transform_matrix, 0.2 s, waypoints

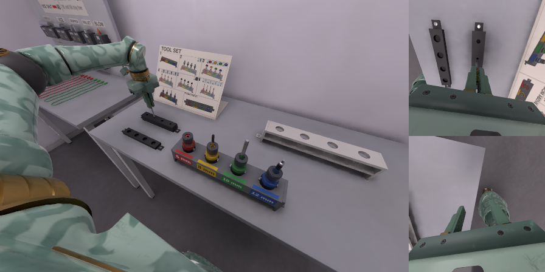R 314 -402 1053, 0 0 -100, -92 -40 0, 55. L 515 508 969, 1 0 -100, 98 -18 1, 5. Base. Head 28 46. Camera 163 39 1312, 61 33 -72, 48 -88 0
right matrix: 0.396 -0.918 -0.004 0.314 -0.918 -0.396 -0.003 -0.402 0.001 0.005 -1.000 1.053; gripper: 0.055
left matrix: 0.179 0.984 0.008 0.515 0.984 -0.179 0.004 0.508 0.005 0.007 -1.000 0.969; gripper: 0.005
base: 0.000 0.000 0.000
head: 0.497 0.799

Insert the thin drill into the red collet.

right matrix: 0.396 -0.918 0.001 0.314 -0.918 -0.396 0.005 -0.402 -0.004 -0.003 -1.000 1.053
left matrix: 0.181 0.983 0.000 0.495 0.983 -0.181 0.005 0.440 0.005 0.000 -1.000 1.019; gripper: 0.000
base: 0.000 0.000 -0.001
head: 0.495 0.799
